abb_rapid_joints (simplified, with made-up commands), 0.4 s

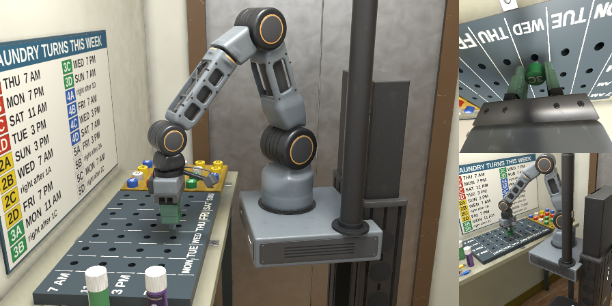R joints -26 10 128 0 42 37, 370 150 82, 0 0 -100, 19 98 0, 32. Torso joints 540. Base. Camera 328 1158 540, -9 -95 -29, -99 10 -2
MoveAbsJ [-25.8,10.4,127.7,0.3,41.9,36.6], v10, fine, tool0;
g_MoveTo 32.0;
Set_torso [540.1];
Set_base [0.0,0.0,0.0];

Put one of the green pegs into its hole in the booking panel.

MoveAbsJ [-25.5,12.2,128.3,0.3,39.4,36.3], v40, fine, tool0;
g_MoveTo 0.5;
